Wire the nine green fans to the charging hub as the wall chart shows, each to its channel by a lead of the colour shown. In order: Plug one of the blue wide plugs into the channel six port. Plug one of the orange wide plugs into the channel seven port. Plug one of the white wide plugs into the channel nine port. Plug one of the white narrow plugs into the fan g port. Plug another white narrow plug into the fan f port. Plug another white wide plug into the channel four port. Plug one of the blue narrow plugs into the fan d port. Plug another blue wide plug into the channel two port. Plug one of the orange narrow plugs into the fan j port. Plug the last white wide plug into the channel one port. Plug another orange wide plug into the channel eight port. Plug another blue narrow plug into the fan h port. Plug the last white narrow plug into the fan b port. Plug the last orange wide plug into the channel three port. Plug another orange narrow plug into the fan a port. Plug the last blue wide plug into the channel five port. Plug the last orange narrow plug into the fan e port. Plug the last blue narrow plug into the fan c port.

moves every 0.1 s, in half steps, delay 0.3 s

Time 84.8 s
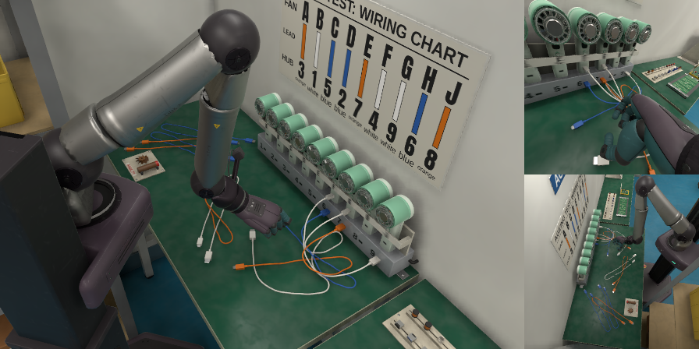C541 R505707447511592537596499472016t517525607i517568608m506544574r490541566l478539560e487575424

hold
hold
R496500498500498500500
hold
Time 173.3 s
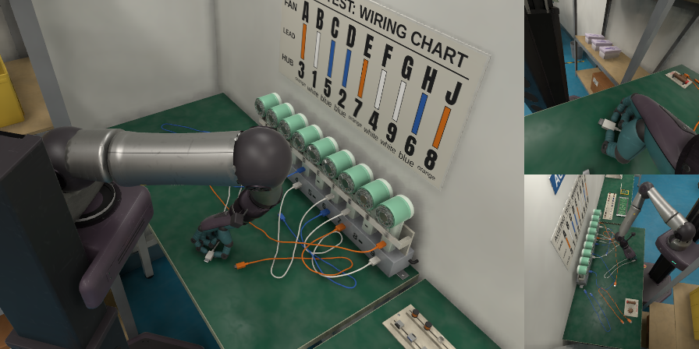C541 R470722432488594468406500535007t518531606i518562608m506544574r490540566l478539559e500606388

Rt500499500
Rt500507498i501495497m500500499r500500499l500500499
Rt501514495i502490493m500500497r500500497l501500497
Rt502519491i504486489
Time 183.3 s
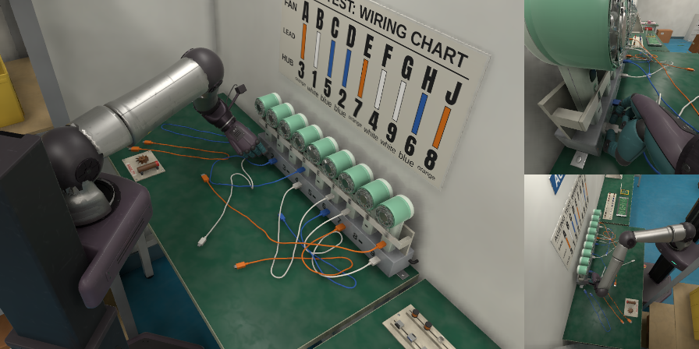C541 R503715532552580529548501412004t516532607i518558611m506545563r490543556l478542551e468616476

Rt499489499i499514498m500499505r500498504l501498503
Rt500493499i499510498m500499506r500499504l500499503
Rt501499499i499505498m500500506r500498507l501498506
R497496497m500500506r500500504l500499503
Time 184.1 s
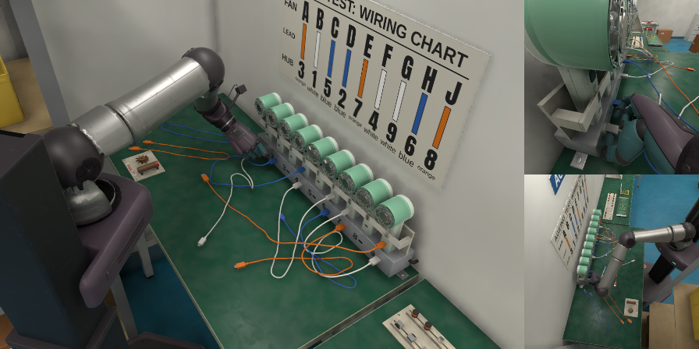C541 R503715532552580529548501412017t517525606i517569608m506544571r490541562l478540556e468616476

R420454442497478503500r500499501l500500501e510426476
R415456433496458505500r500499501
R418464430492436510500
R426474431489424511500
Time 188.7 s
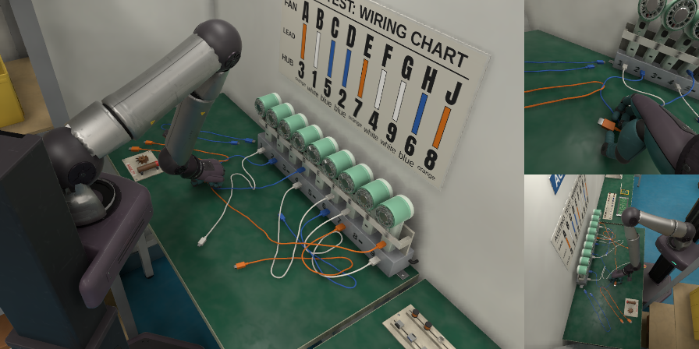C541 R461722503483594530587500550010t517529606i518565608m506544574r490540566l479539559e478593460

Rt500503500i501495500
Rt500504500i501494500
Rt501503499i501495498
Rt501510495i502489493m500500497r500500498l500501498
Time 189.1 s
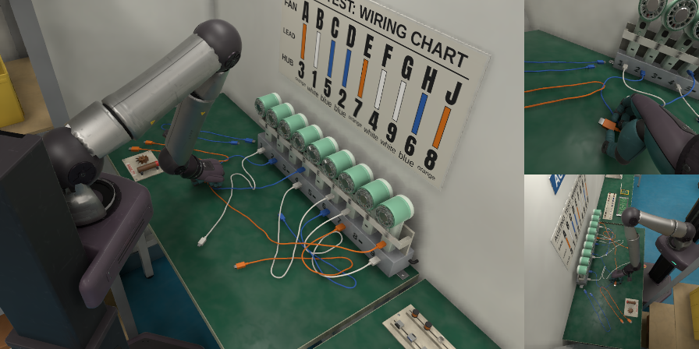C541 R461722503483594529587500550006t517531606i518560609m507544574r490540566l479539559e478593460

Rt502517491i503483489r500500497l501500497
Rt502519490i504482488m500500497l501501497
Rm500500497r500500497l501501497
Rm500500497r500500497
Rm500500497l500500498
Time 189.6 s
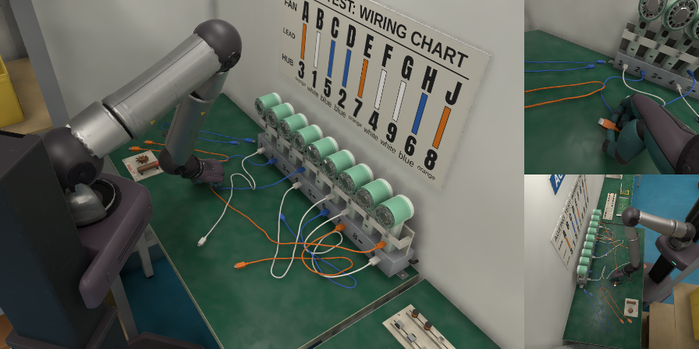C541 R461722503483594529587500550004t518532606i519559609m507544572r490540564l479539558e478593460

Rm500500497r500500497l500500498
hold
Rm500500497r500501497l500501498
hold
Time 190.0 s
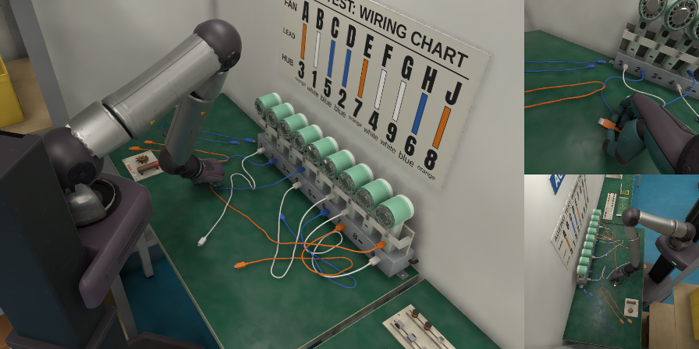C541 R461722503483594529587500550004t518532607i518559609m507544567r490540560l479540554e478593460

R501494498m500500497r500501498l500501498
R501482498
R502460496502502501500
R504438495m500501499r500501499l500501500
R521432480504512502500
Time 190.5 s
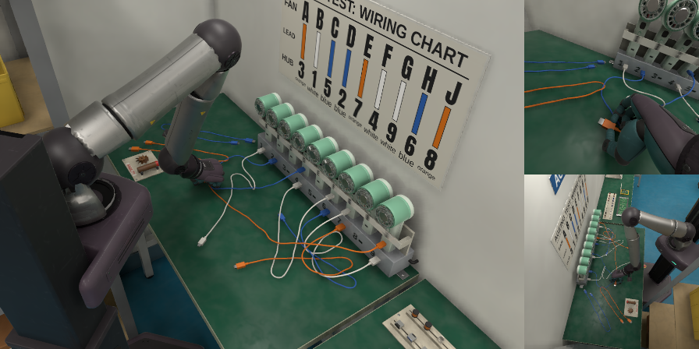C541 R461721503483594529587500550004t518533607i518559609m507544564r490541557l478541551e478593460

R548444457504524502500
R572464434505538504500
R587478419507546503500e541484430
R593484415509548504500e545492427
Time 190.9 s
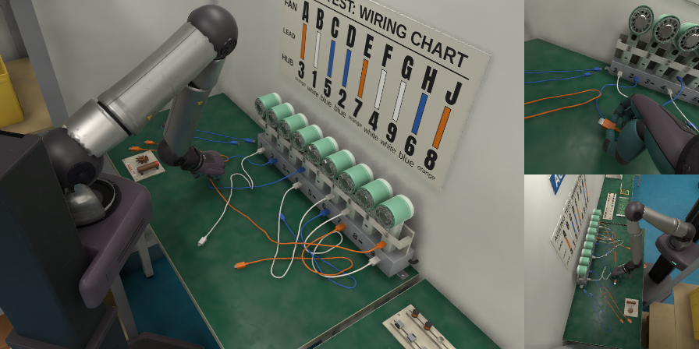C541 R462713502484594531588500547005t518533607i518559609m507545563r490542556l478542551e477585457

R594486413510548502500e541494426
R594486413510548502500
R594488413511550500500
R594486413509550499500
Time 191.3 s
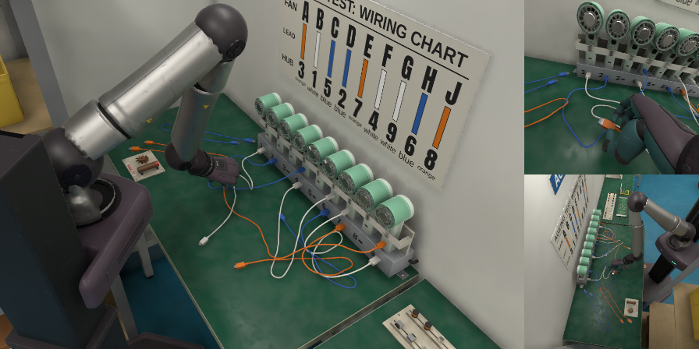C541 R476708489490592538597500524005t518533607i518559609m507545562r490542556l478542551e482581447

R594486411509550499500
R593484410509550499500
R592486412510550497500
R592486412510550497500e512492438
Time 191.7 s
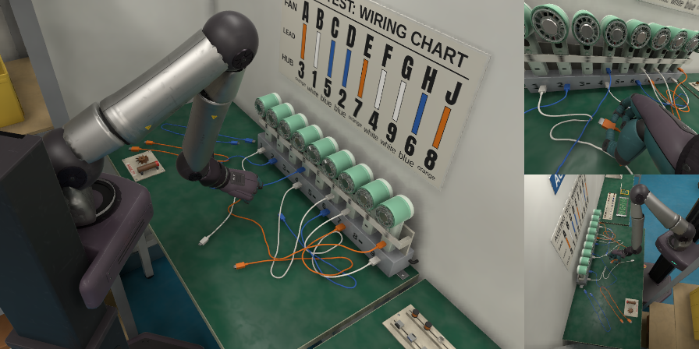C541 R492706476501590544600500496005t518533607i518559609m507545562r490542556l478542551e487579435

R592486412509550495500e511492442
R592488412509550495500
R593490415509550495500
R595494415509550495500
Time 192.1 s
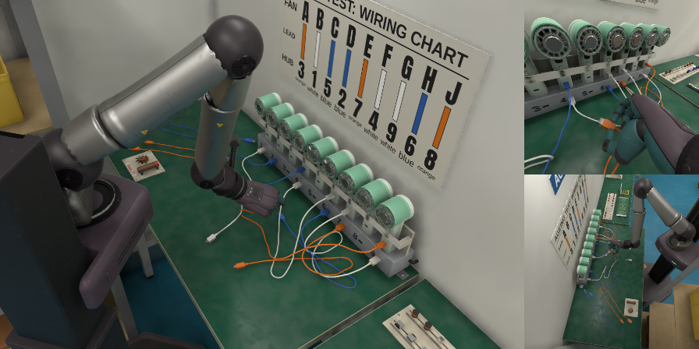C541 R508704461515587547595500469005t518533607i518559609m507545562r490542556l478542551e489577425

R594498417509550495500
R594502417507548494500
R593506419507548494500e514516471
R590514427505546493500e519528480
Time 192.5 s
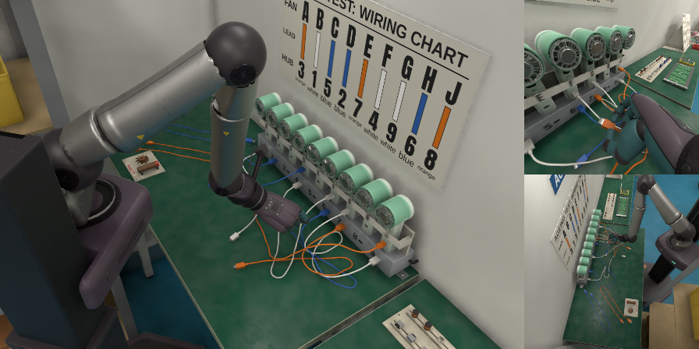C541 R524703447530584545582500443005t518533607i518559609m507545562r490542556l478542551e490577417

R586528438505540493500
R574542457502532494500
R558554474502522496500
R542558491501514498500
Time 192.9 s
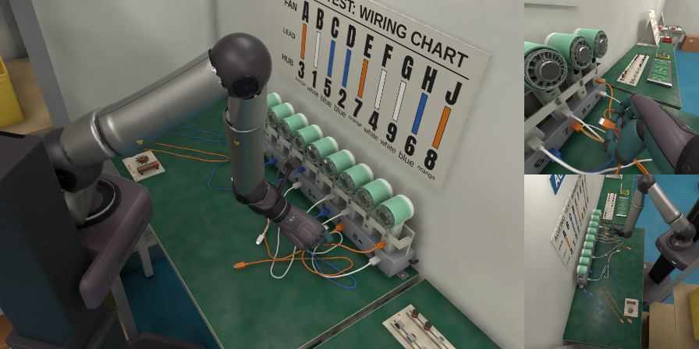C541 R540704434544581538565500424005t518533607i518559609m507545562r490542556l478542551e492579412

R530556501
R517544505
R509526504
hold
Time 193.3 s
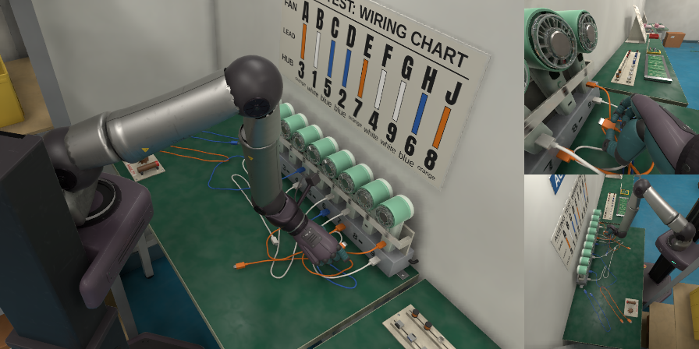C541 R550713430550580533555500416005t518533607i518559609m507545562r490542556l478542551e496588412

hold
hold
hold
hold
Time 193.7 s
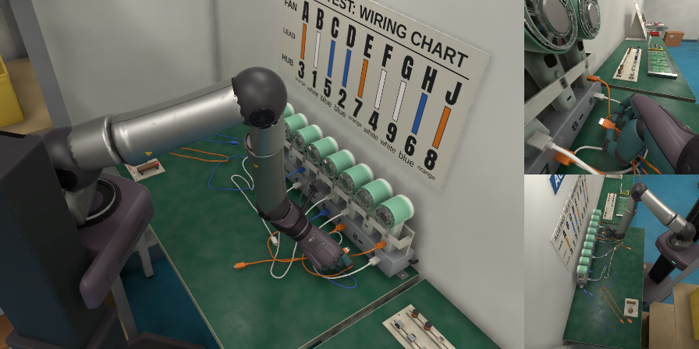C541 R552717430551580533554500416005t518533607i518559609m507545562r490542556l478542551e499594414

hold
R496498500
hold
hold
hold
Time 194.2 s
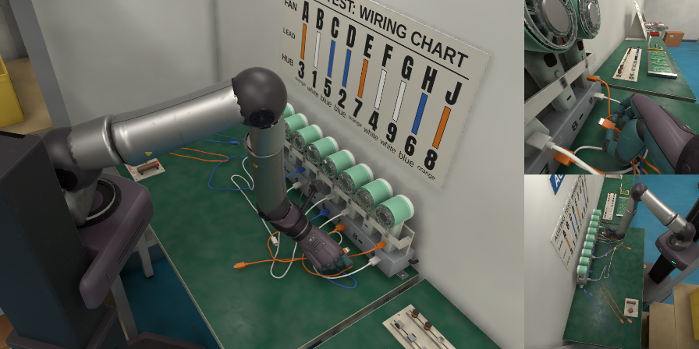C541 R552717430550580533554500416005t518533607i518559609m507545562r490542556l478542551e499594414

R510498508
R521500517499498497500
R533500524497496497500
R534500527
R531498524
R524498516
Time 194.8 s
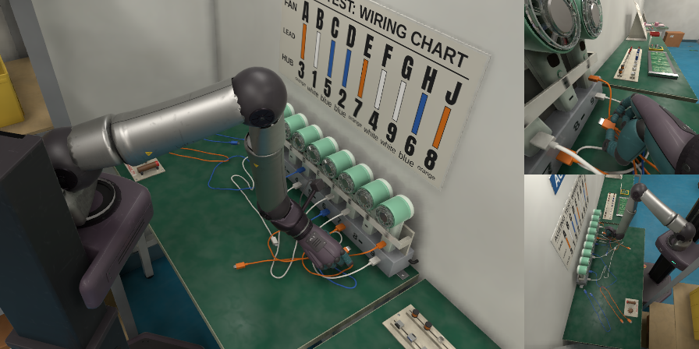C541 R553717432551580533554500416005t518533607i518559609m507545562r490542556l478542551e499594414

R515498510
R509498506
R505496504500502500500
R504494502502506501500
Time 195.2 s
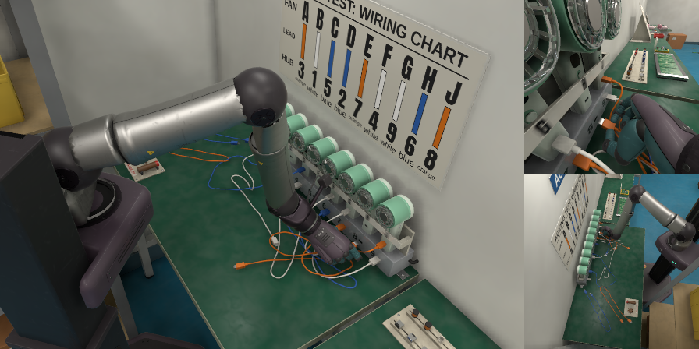C541 R559718435551580532555498417005t518533607i518559609m507545562r490542556l478542551e499596417

R504490502502508501500
R504488502504510502500
R504488502504510502500e499494497
R503488503504510502500e500496496
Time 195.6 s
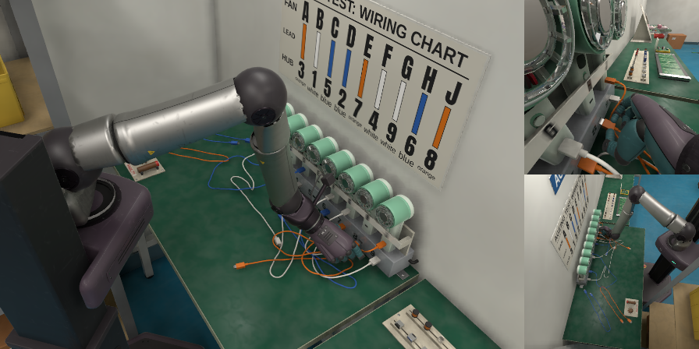C541 R560717436551580532555498416005t518533607i518559609m507545562r490542556l478542551e499596418

hold
hold
R504494502
hold
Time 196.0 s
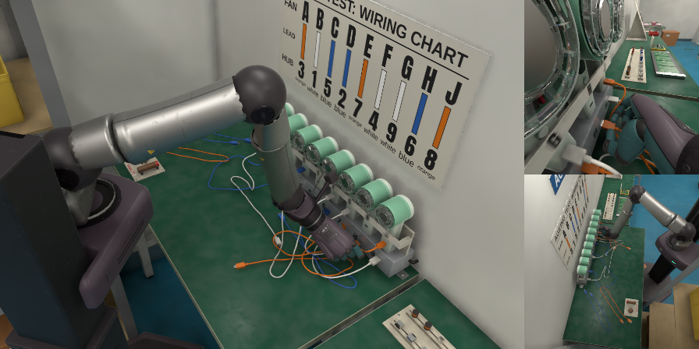C541 R560716436552580530550501413005t517533607i518559609m507545562r490542556l478542551e499595418

hold
R505496504501500498500
R507496505502500496500
R509496506502500494500
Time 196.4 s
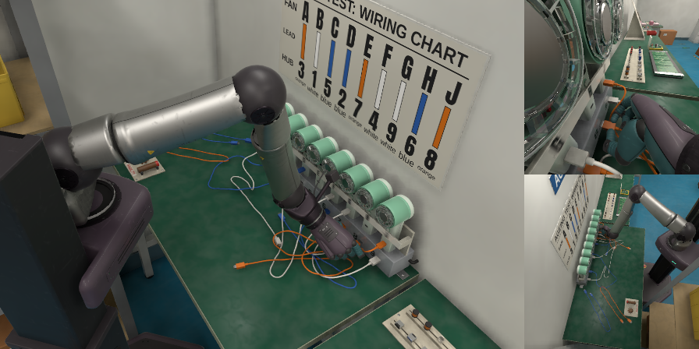C541 R561716436552580530549501413004t516533607i518559609m507545562r490542556l478542551e499595417

R510496508502500494500
R511496509502500494500
R511496511
R513496512502500494500
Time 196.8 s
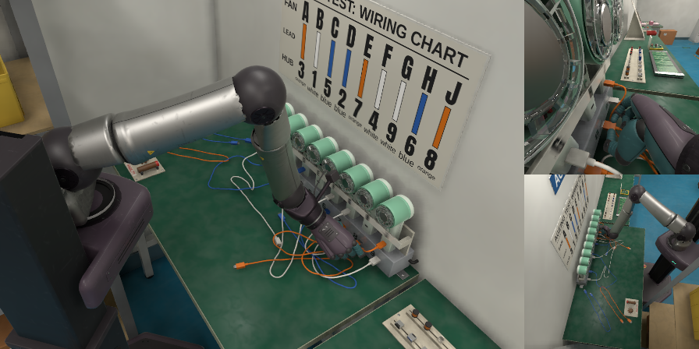C541 R561716437553579530548501412004t516533606i518559609m507545562r490542556l478542551e499596418

R513496512
hold
hold
hold
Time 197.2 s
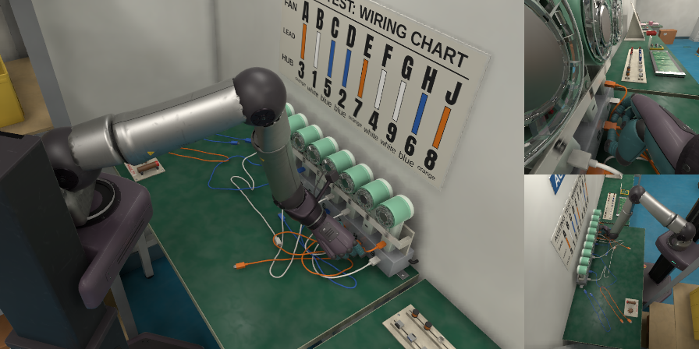C541 R562716437555578531548501412004t515534606i518559609m507545562r490542556l478542551e499596418

R503496503501498498500
R499498502r499501500
R497498501t504512494i503487492m500499503r500500501l501499501
Rt503501499i501499497m500498507r500499506l501499503
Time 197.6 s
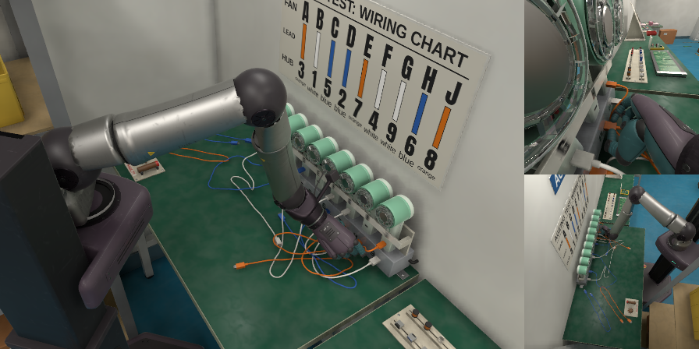C541 R562716437556577531548501412004t515534606i518559609m507545562r490542556l478542551e499597418

Rt502493500i499508498m500500508l501497506
Rt501493500i498510499m500501507r500498508l501498507
Rt500491502i498510500m500500506r500499505
Rt500496501i498506500r500499503l500500502
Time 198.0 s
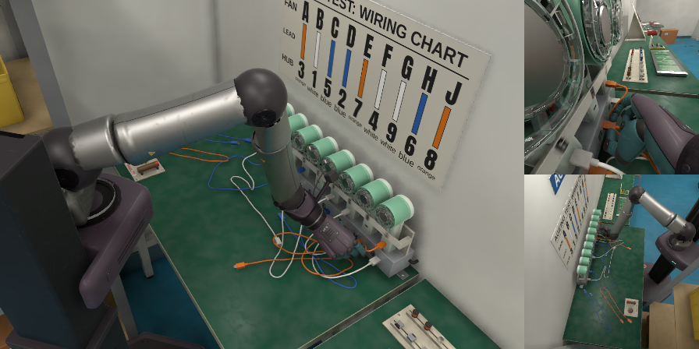C541 R562716438556577532549501413003t517534606i519560608m507543567r490541559l479541553e499597418

Ri498504500r500500502l500500501
R497496497i499502500
R488486493i499500500
R478474485
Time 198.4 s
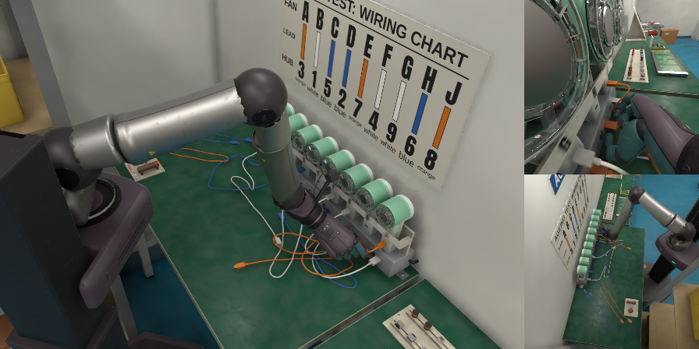C541 R562715438556577532549501413018t517525607i517571607m507543574r490540565l479539559e499597418

R456462471i500498500
R436454461500496500500t500502500i500496500
R412454462499482502500t500504499i501496499m500500499r500500499l500500499
R395454470496464505500t500502500i501497500m499500500l500500501e474434453
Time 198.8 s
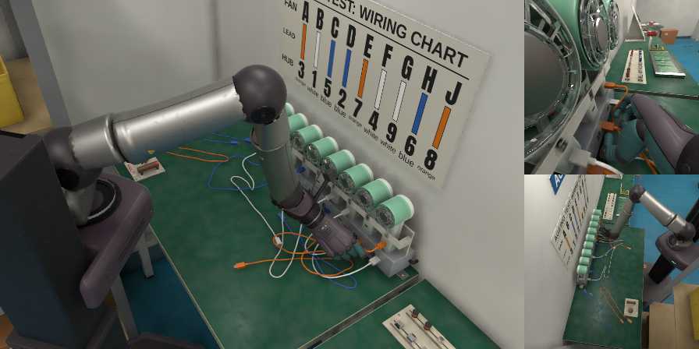C541 R561713437556577532549501413018t517525607i517571607m507543574r490540566l479539559e499595417

R387460491494444509500t500505498i501495498m500500498r500500498l500500499
R389466509492428510500t500499500i500500501m500500501r499500500l500500501
R400476528490418509500t500503499i500496499m500500499r500500499l500500499
R415484545488414508500t499498501i499502501m500500501r500500501l500500501
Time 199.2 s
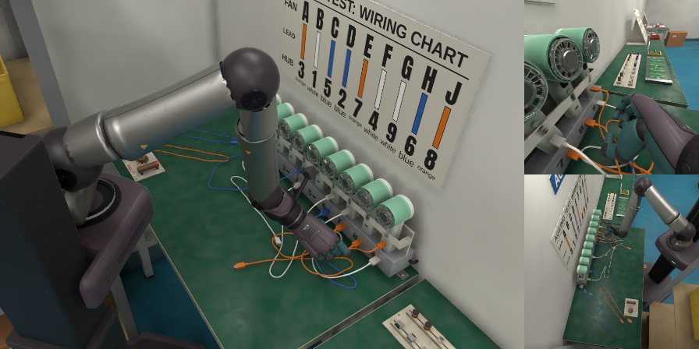C541 R547706431551578537558500419013t518527606i518567607m506543574r490540566l479539560e495585412

R432492556486412507500t500498501
R444498564487412505500
R451510568486410503500
R454522570484412502500e507512473
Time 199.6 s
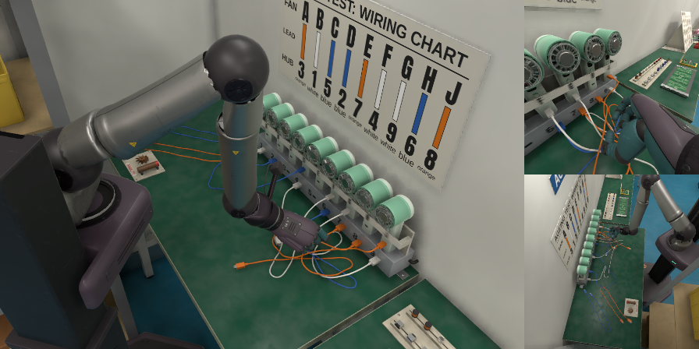C541 R530702437527583549588500452011t517529606i518565607m506543574r490540565l478539559e491577405

R459536570485414500500e517530479
R462546567486418498500e524542484
R468546556488432497500
R476538542493448497500
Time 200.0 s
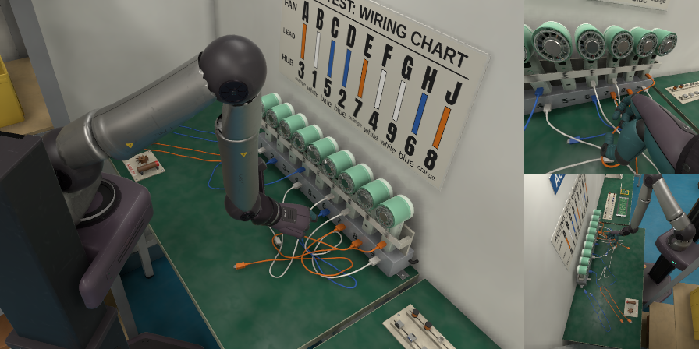C541 R521705448500587549600500499014t517527607i517567607m506543574r490540566l478539560e490575402

R485524526497468497500
hold
hold
hold
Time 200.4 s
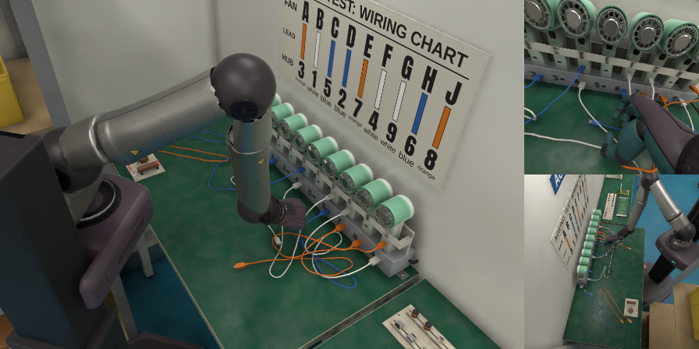C541 R515712456484590540593501536014t517527607i517567607m506543574r490540566l478539560e493581400

hold
R516510498500498500500
R531522498498496499500
R545534497498494499500
R545540497500494500500
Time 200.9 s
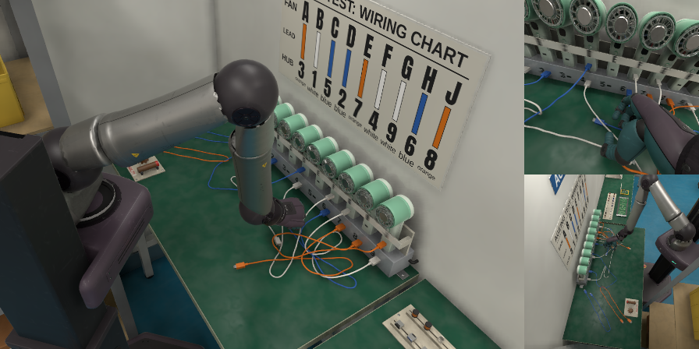C541 R515713457483590539592500540014t517527607i517567607m506543574r490540566l478539560e494583399

R531538498
R515532500500498500500
R504520500
R498510499
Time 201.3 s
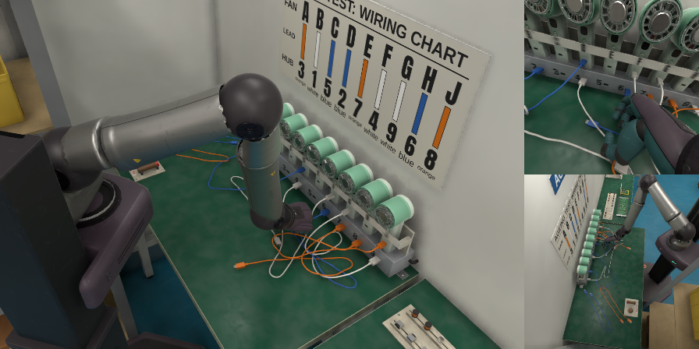C541 R521717457482591538591500543014t517527607i517567607m506543574r490540566l478539560e496589396

R492502499l501500499
R485500500
R479500504
R477500508
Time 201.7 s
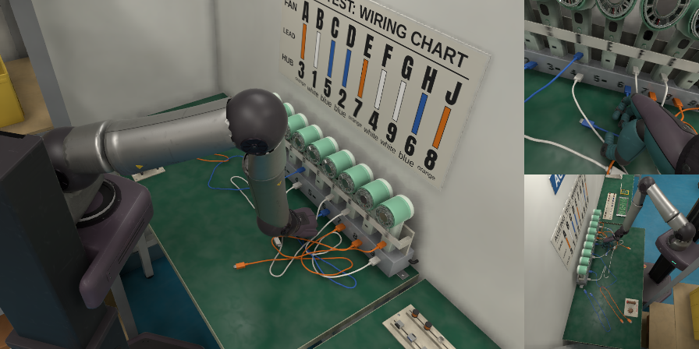C541 R523722457482591538590500543014t517527607i517567607m506543574r490540566l479539560e498593395

R478500517
R480498522
R481498527
R482498529
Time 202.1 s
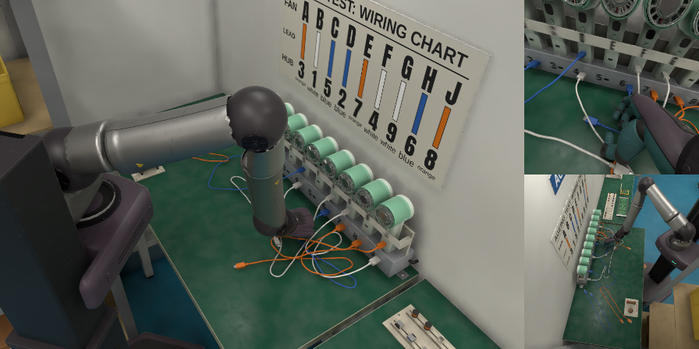C541 R521722458482591538590500543014t518527607i517567607m506543574r490540566l479539559e498593397

R482500529
R484500528
Rt500500499
R494498510
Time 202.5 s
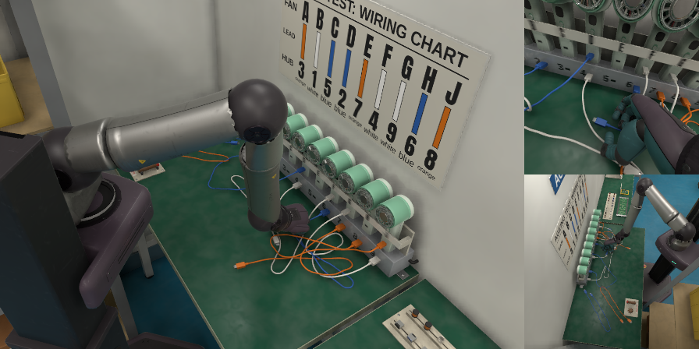C541 R518722461482591538590500543014t517527607i517567607m506543574r490540566l479539559e498592402

hold
R497498501
hold
Rt500500501
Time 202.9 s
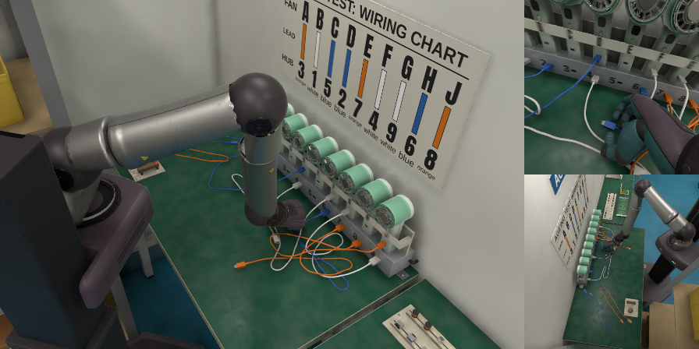C541 R516722465481591538590500543014t517527606i517567607m506543574r490540566l479539559e498592406

hold
hold
hold
R499498497
